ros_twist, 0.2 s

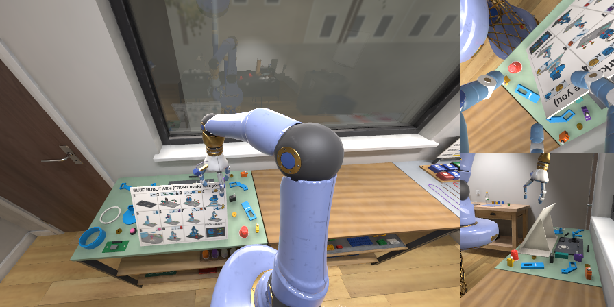R 409 165 1116, -21 -1 -98, 94 29 -20, 88, tips 0 -52 147, 45 26 147, -45 26 147. Base. Camera 24 144 1624, 75 -6 -66, -8 -100 0

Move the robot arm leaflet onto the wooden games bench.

twist: {linear: {x: 0.095, y: 0.250, z: -0.015}, angular: {x: -0.15, y: 0.11, z: -0.72}}
gripper: {position: 0.088}
thumb: {thumb_x: 0.000, thumb_y: 0.000, thumb_z: 0.000}
index: {index_x: 0.000, index_y: 0.000, index_z: 0.000}
middle: {middle_x: 0.000, middle_y: 0.000, middle_z: 0.000}
cmd_vel: {linear: {x: 0.000, y: 0.000}, angular: {z: 0.00}}
